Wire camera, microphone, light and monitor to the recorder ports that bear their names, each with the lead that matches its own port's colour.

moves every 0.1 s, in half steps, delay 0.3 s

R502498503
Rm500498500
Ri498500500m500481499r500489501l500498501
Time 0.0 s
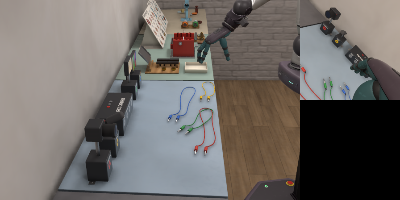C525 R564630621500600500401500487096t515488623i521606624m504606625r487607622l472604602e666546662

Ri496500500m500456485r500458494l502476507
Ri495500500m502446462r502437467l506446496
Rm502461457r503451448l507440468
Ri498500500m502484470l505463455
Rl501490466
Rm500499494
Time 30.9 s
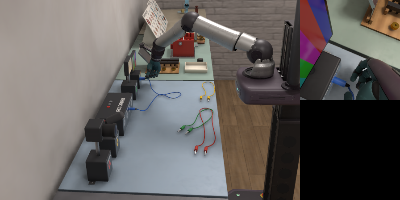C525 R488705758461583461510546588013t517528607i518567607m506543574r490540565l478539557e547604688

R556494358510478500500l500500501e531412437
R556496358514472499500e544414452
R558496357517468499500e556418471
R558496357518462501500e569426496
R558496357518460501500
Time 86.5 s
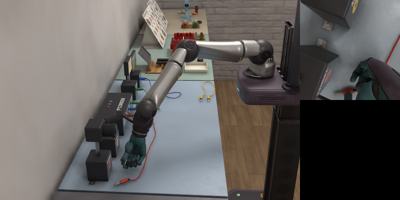C525 R467706538457554428506582557012t517528607i518565608m506544574r490540566l478539560e536621626

R565446517
R593426511
R611412501
R616408492
R612410490
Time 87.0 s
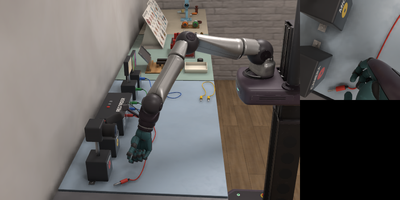C525 R475700541457554427506582557012t517528607i518565608m506544574r490540566l478539560e536613630

R593424492
R567444495
R540466496
R522482498
hold
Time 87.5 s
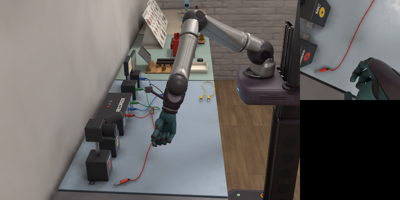C525 R498682539457554428506582557012t517528607i518565608m506544574r490540566l478539560e544592634

hold
R501498502
hold
B500504500
B500515500
B499530500
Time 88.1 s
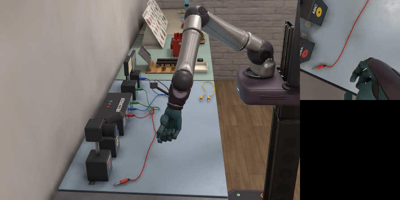C525 R501679539457554428506582557012t517528607i518565608m506544574r490540566l478539560e546588634

B499542500
B499549501
B499548501
B499540500
B499526500
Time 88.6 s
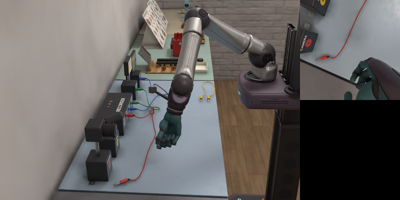C525 R500679525457554427506582557012t517528607i518565608m506544574r490540566l478539560e545588623

B499510500
hold
hold
hold
hold
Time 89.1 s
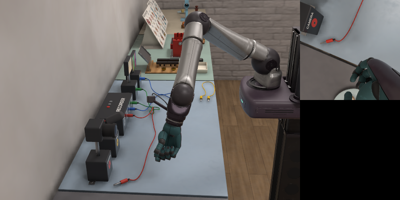C525 R499679510457554428506582557012t517528607i518565608m506544574r490540566l478539560e543588606

hold
hold
hold
R495506509
R487518516503498500500
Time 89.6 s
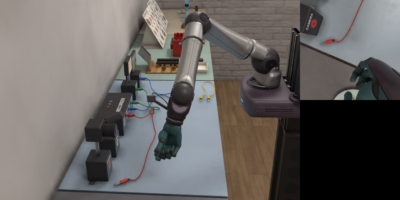C525 R499679510457554427506582557012t517528607i518565608m506544574r490540566l478539560e543588606

R471534528514490499500
R462546536527482499500
R459550538540472499500
R462546536548466500500
R465540533554464503500
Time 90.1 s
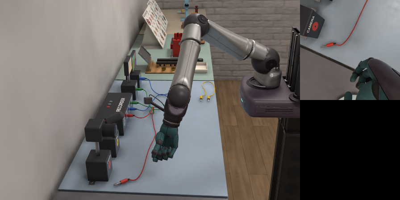C525 R496683513460558429505579561012t517528607i518565608m506544574r490540566l478539560e542590606

R466540535556464506500
R468540533556462509500
R466540535556462512500
R465540533555462518500
R465542533552464520500
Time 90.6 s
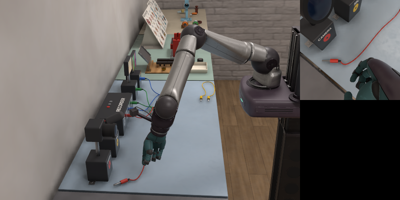C525 R488694521475581447485551585012t517528607i518565608m506544574r490540566l478539560e539599599

R465542533547466521500
R463544534542470520500
R469538532528480516500
R474530526516488510500
R485516517
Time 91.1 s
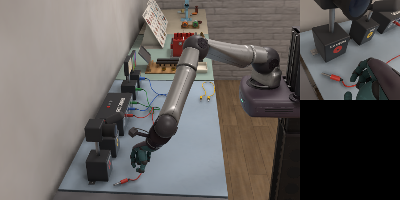C525 R479704529475593475456512589012t517528607i518565608m506544574r490540566l478539560e540607587

hold
hold
hold
R489504493
R475512484
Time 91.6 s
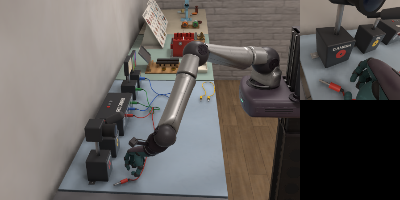C525 R475710534471594482448500586012t517528607i518565608m506544574r490540566l478539560e540611584

R469528481
R475540484
R488542492
R496534498
R501520502
R501508502
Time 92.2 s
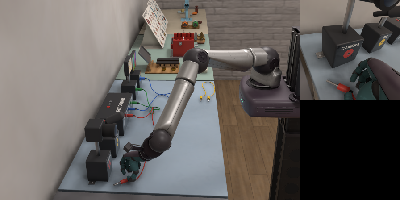C525 R470714531471594482449500586012t517528607i518565608m506544574r490540566l478539560e540618581

hold
hold
Rt500505500i500495500
R501502502
R498502501i500495500
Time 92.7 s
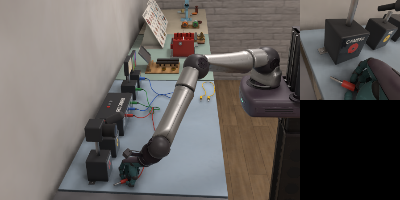C525 R469718530471594482448500586011t517528606i518565608m506544574r490540566l478539560e540622580

Ri500495500
Ri500495500
R503498500t500499500i500498499
R503486500500502500500t501506497i501493496m500500497r500501498l501500498
R503472500497506500500t502513493i503488492r500500497
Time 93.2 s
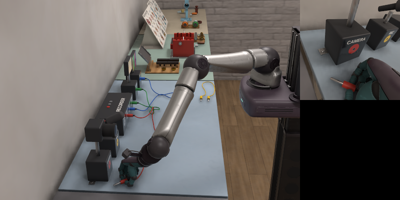C525 R468718530471594482449500586004t517533606i518559608m506544574r490540566l478539560e540623580

R504454502488518494500t502511495i502491495m500500497r500500497l501500497
R505446506476530489500t501507498i499493498m500500497r500500497
R506446511462538484500i497494498m500500497r500500497l501500497
R507452515452542482500m500500497r500500497
R509458518446542484500t501507496m500500497r500500497l500500498
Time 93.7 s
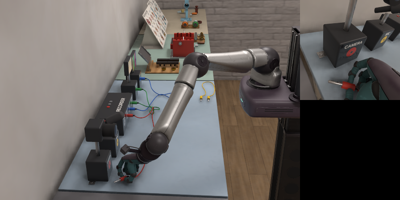C525 R469714530471594480454504589001t517534605i521557607m506544571r490540563l479539557e540621580

R511462524443542486500m500500497r500500497l500500498
R516472530441540490500t502508495i502491495m500500497l500500498
R516480536441540493500t502507496i502492496m500500497r499501498l500501498
R511498537443538496500t502509496i502491495m500501498
R502512534450534499500t501511495i502489494l500501499e494490579
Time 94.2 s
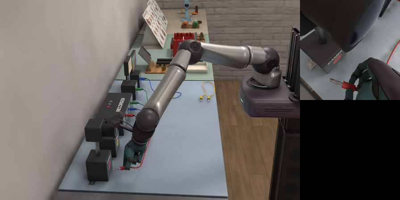C525 R470704532472585455486542590002t517534606i518557608m507544566r491540559l479539553e536612595

R493524523464524500500t501510495i501490494m500501499r500501499l500501499
R488526514478514502500t501506497i500493496m500501499
R491520505r500501499l500501499
Rr500502499
hold
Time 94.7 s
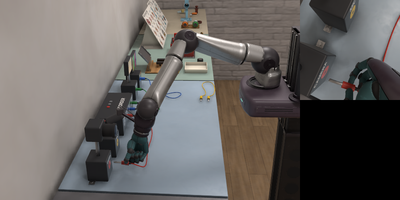C525 R470705538459565436507572569002t518534606i519557608m507545563r490541557l478541551e534608614

hold
R502498503
hold
hold
R502498503
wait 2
R498500504
R492502506
R488502507
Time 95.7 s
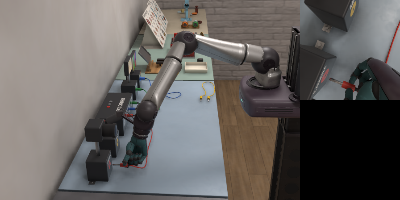C525 R469707538458564435507574567002t518534606i519557608m507545562r490543556l478542551e533609615

R487500506
R488498504
R485496504
R484496502
R481496502
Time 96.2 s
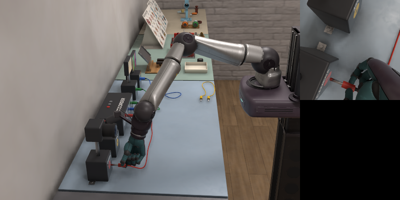C525 R466708539458564435507574567002t518534606i519557608m507545562r490543556l478542551e533611616

R480496503
R481498502
R484496505t501508496i501491495
R488498504t502510495i502490494
Rt503511495i502488494
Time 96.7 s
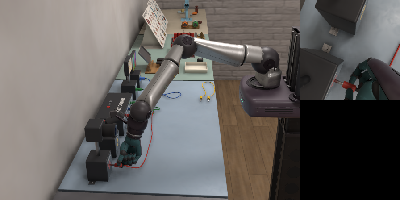C525 R463707539458564435507573567002t517534606i519557608m507545562r490543556l478542551e532613615

Rt504512494i503487493
Rt504514493i503486492
Rt504515492i503485491
R492496506
R494494505
R492492506
hold
R491492505
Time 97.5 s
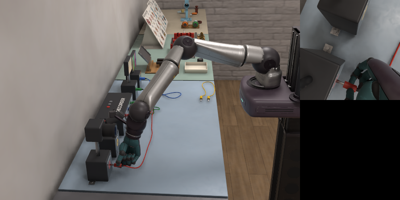C525 R462707539458564435507574567002t517535605i519557607m507545562r490543556l478542551e532614615

hold
R495494504
R495496504
R494498505
R494498505
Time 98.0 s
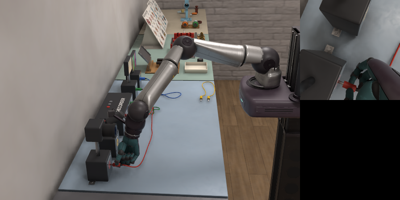C525 R461707539458564435508573567002t517535605i519557607m507545562r490543556l478542551e532614615

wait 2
R498498504t502508497i501492496
R502498503t501500500i500499500
R504500502t500498500i500502500
R507500502t500498500
R516498500
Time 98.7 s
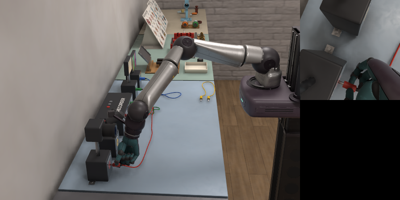C525 R461707539458564435508574567002t517535605i519557607m507545562r490543556l478542551e532615615

R526496500
R530496499
R527496499t500500499
hold
Rt500501500i499502500m500499504r500499504l500499503
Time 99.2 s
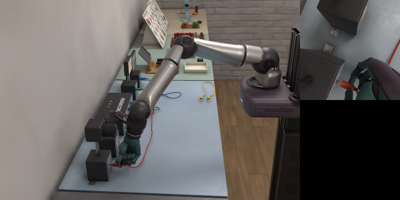C525 R463707539458564435507574567005t517532606i519559608m507545562r490543556l478542551e532613615

Rt500500501m500498507
Rt500500501m500498507r500498507l501498506
Rm500500506l500499503
Rt500500501m500500505r500501503
Rr500500502l500500502
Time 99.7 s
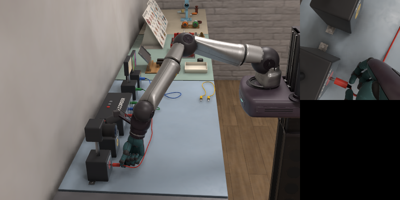C525 R466707539458564435507574567005t517533605i518561608m507544566r490542559l478541553e533611615

R503498500r500500502
hold
Rr500499501l501500502
R503498500r500499501
Rt500499501
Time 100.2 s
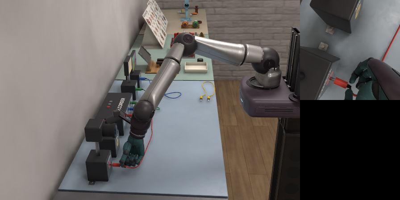C525 R466707539458564435507574567005t518533606i518562608m507543574r490541565l478539558e533611615

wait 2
R503496500t500505500i500495500
hold
R501496502i501495500
R500500503
R497500502i500501500
Rt500498499i500499500
R497498502t501504496i501493497m500500499r500500499l500500499
R497498502t502510493i502488493m500500497r500500497l500500497
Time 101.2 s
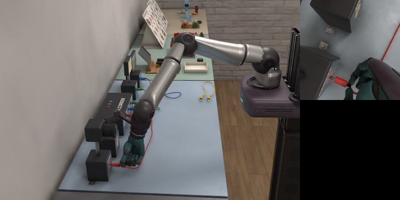C525 R466707539458564435507574567000t517536607i519557608m507543574r490540566l479539559e533611615

R494496502t502515491i503485490
R490496503i503487492m500500497r500500497l501500497
R482494504t502513493m500500497r500500497
R474492506m500500497r500500497l501501498
R468492508m500500497r500500497l500500498
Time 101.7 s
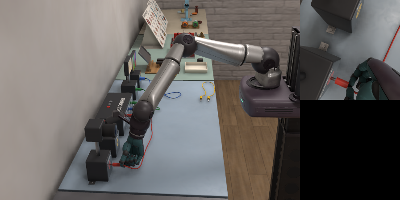C525 R466707539458564435508573567000t517537605i519554606m507543571r490540563l479540557e533612615

R461490508m500500497r500500497l500500498
R459488510m500500497l500500498
R467490506t503513493m500500497r499501498l500501498
Rm500501498
Rm500501498l500501499
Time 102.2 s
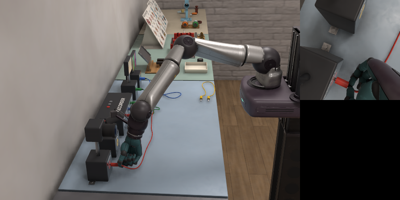C525 R463707539459564435508573567000t517538605i519554606m507543567r491540559l479540554e532614615

Rm500501499r500501499
Rl500501499
Rr500502499
R473490508
R488492507t502507496i502492496m500500502r500500502l500499501
R502496506t501497501i500503500m500499507r500498506l501499503
R507496505t500491502i498510502l501497506
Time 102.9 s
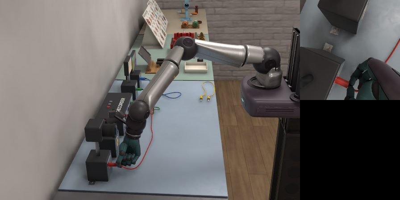C525 R462707539459564435508573567000t517539605i519555606m507545563r490542556l478542551e532615614

R506494508t500489503i497511502m499500506l501498507
R516488513t500491502i498509502m499500506r500500502
R532478515t500497500i499503500r500500502
R563464519m500500502r500500502l500500501
R591456525t500501499i500499500r500500502
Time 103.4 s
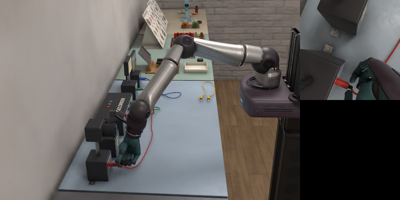C525 R462707540458563435508574567010t517529607i518565608m506544571r490540562l479539558e532613615

R608460552502496499500r500500502
R610472586504492499500
R601486617507484499500
R590496633512480498500
R582500639514472499500
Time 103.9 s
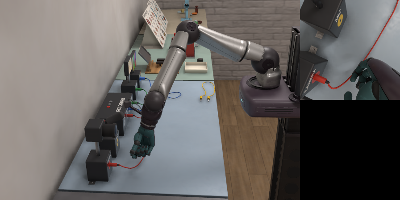C525 R479699546459564435506573568012t517528606i517566608m506544574r490540565l479539559e536600622

R580500639517466499500
R578500640521462501500
R578500640522458503500
R578500640524456504500
R578500640523454507500
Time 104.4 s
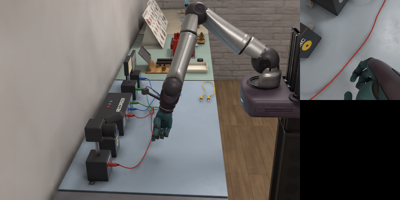C525 R498699575471570435493566575012t517528606i517566608m506544574r490540566l479539559e547585641

R578500637523454507500
R578502637523454510500
R578502637522454511500
R577500638521454514500
R578500637521454514500
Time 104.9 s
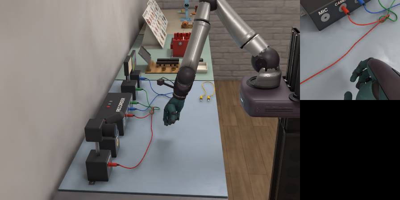C525 R515699606489580442464551578012t517528606i517566608m506544574r490540566l479539559e563574655

R578500637520454515500e613498584
R578502637518454516500
R578500640518454519500
R578502640516454520500
R578502640515454522500
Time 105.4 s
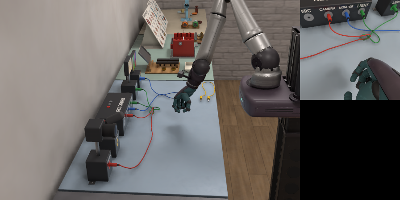C525 R532700637499588453434535566012t517528606i517566608m506544574r490540566l479539559e583568667

R580508639512454521500
R581512640510456523500
R581518640509460521500
R581522640508464519500e644584521
R580526639505470516500e612580513
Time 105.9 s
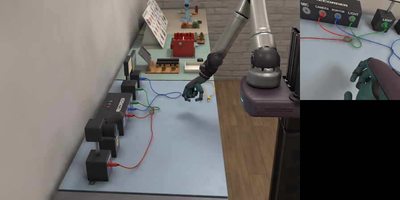C525 R548701667500592462410516541012t517528606i517566608m506544574r490540566l479539559e619575685

R577528635503476513500
R574528628502482509500e553562512
R567526616502488506500e518540513
R551518587e494518512
R533512558e482504509
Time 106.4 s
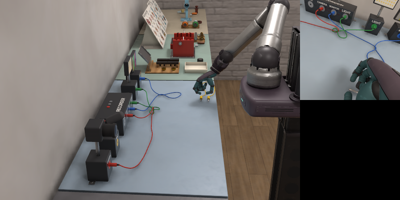C525 R565707699496594465402502518012t517528606i517566608m506544574r490540566l479539559e649593691

R515504529e484498505
Re490498503
R500500500500500500500
hold
hold
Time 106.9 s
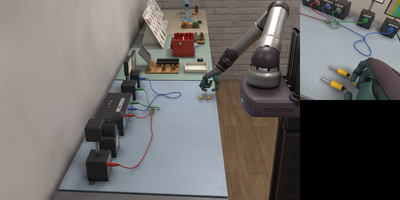C525 R574710714495594466401500514012t517528606i517566608m506544574r490540566l479539559e650598693

hold
hold
hold
R498500497
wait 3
R496502482e494492499
R495510468501500502500e490490500
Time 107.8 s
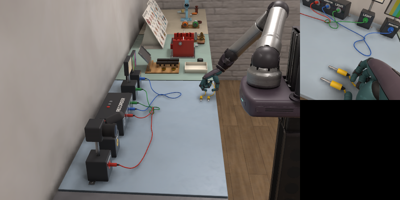C525 R574710714495594466401500514012t517528606i517566608m506544574r490540566l479539559e650598693

R496526463
R498540468
R498542478
R498534488
R501520494
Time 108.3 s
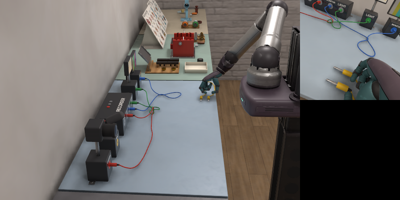C525 R573713710495594466401500514012t517528606i517566608m506544574r490540566l479539559e648597693

R500510497
hold
hold
R497502500t500504500i501495500
hold
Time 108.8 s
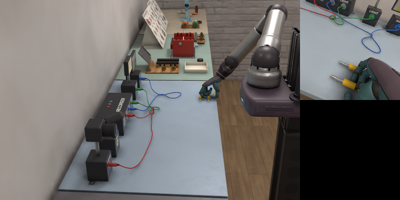C525 R573718708495594466401499514012t518528606i517566608m506544574r490540566l479539559e649602695

R494502499i501495500
R494502499t499503500i500495500
Ri500495500
R498498497t499502500i500495500
R500486497t500501499i500498498
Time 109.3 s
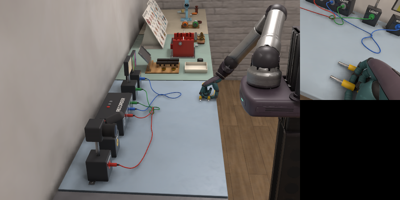C525 R573718708495594466401500514006t518532606i518561608m506544574r490540566l479539559e649602695

R498470494t501508496i502492495m500500497r500500498l500501498
R482440481500502500500t502513493i503488492r500500497l501500497
R460420463502506499500t501508496i501492496m500500497r500500497l501500497
R431424435502516499500t501504498i499495498m500500497r500500497l501501497
R407442413499528498500m500500497r500500497l501500498
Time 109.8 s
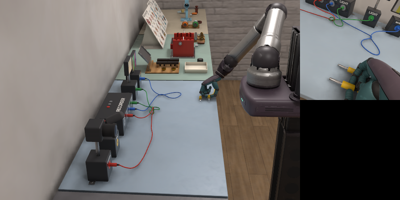C525 R572716708495594466401500514002t517534605i519557607m506544572r490540565l479539558e648600695

R392464397499544498500m500500497r500500497l500500498
R388478392498556497500m500500497r500500497l500500498
R389486389496566495500t501505497i501494496m500500497l500500498
R389492389495570494500t501507496i501492495m500500497r500501498l500501498
R390494391495572494500t501509495i501491494m500500497e389554550
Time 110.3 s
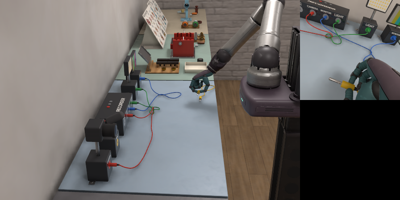C525 R554702692489594468406501533002t518534606i519558608m506544568r490540560l479539554e643587690

R391498392495572494500t501510494i501489494m500501498r500501498l500501499e352566549
R391498392495572494500t502512493i502488493r499501499l500501499e315572535
R388500392495570494500t502513493i503487493e288570510
R388500392493570495500r499501499e278568478
R387500390493570495500t502515492i503484492r500502499e282566451
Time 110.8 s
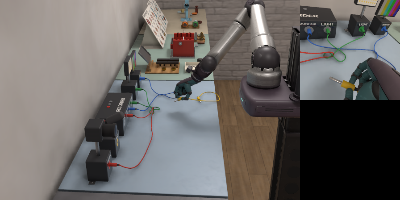C525 R529701668477593472436507576001t518535605i519557607m506544563r490541557l479541552e622594698

R389500389493570498500e296564427
R388500388493566498500e314562408
R389502389494556499500e339560398
R388504392496544501500
R398514407497528500500
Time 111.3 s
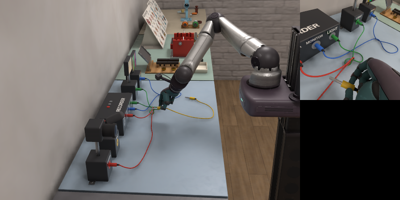C525 R504701645468593481484514598001t518535606i519557608m506545563r490543556l478541551e577609693

R411524427498516501500
R436530459
R461530483
R482518499
R494508502t501512494i502488493m500501499
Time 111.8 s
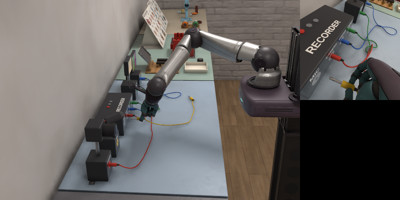C525 R481704624465593488511517598001t518535606i519557608m506545563r490543556l478541551e548620671

Rt501507496i502493496l500501499
Rt500507497i499493496
Rt502507496
hold
hold
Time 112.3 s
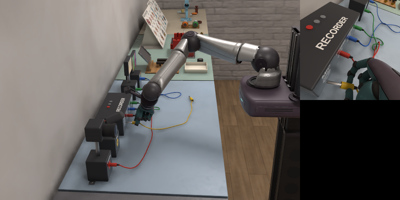C525 R477708623464592488511517598002t517534606i522557608m506546562r490543556l478542551e544624667

R504498502
R505498503
hold
hold
hold
